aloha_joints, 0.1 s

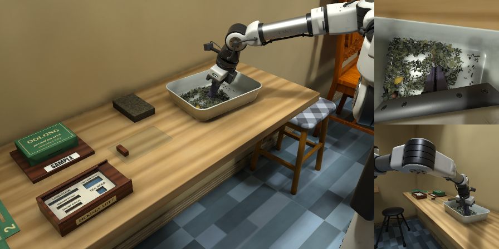R joints 51 97 -106 99 -92 54 19, 821 9 797, 30 17 -94, 51 -86 0, 3. Torso joints 595. Base. Camera -69 535 1375, 74 -36 -57, -44 -90 -1
[0.887, 1.697, -1.858, 1.731, -1.605, 0.935, 0.327, 0.03, 0.595, 0.000, 0.000, 0.000]

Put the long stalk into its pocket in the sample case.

[0.886, 1.697, -1.859, 1.730, -1.606, 0.935, 0.327, 0.04, 0.595, 0.000, 0.000, 0.000]
